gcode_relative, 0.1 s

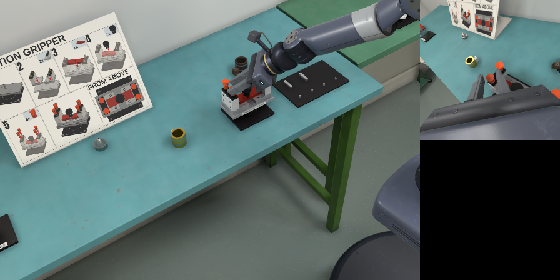R 592 245 144, 59 50 -63, 64 -76 -1, 28. Base. Camera -203 880 1030, 57 -38 -73, -63 -77 -9

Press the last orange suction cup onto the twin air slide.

G91 G1 X-12.5 Y-6.1 Z9.5 A0.0 B0.0 C0.0 S50.1
